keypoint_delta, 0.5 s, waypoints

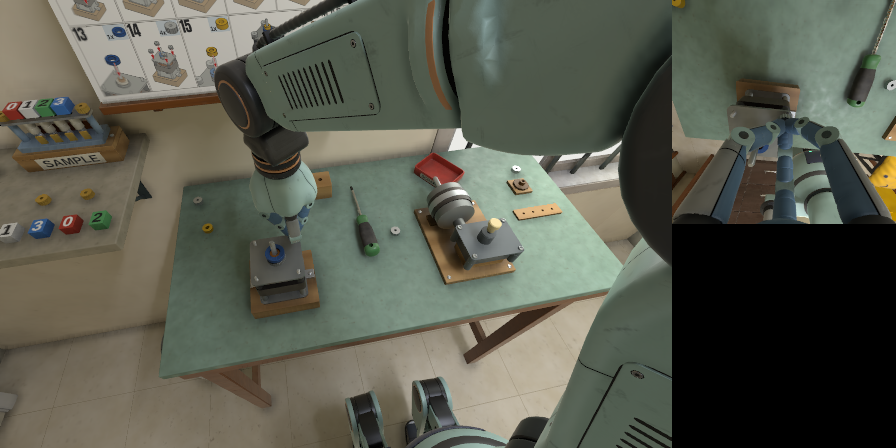R -75 430 300, 0 100 0, 98 0 -21, 0, tips 0 -5 147, 6 4 147, -6 5 147. Base. Camera 571, 0 81 59, 100 0 0

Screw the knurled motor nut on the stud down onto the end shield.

R501498500498501488504500514t500510494i488492492m512492492 B500500500
